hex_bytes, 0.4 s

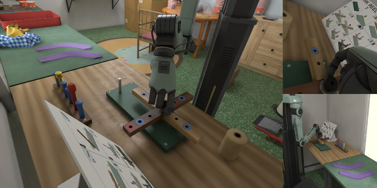R 90 361 427, -3 100 2, -10 2 -99, 17, tips 15 31 129, 31 82 131, 8 53 84, -14 50 75. Base. Camera 448, 3 59 81, 100 -5 0

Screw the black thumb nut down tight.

800800800800800800FFE81789A7E97EC7717DE800800800800800800800800800
